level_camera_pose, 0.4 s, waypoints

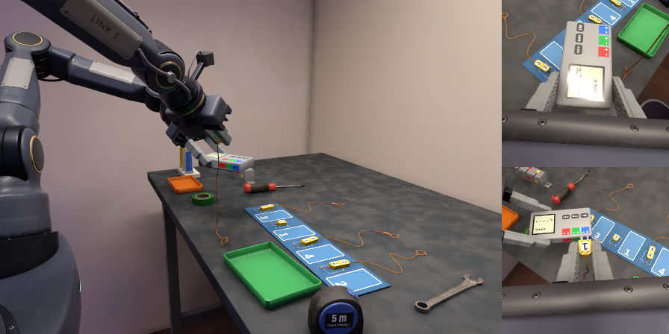R -62 136 731, 38 64 67, 87 0 -49, 15. L -90 206 848, 66 65 -38, -49 0 -87, 64. Camera 1182, 0 26 97, 100 0 0
R485534433538564567587500451015 L478551462566565462451500413064

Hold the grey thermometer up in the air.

R485549434538564567587500451000 L478551462566565462451500413054
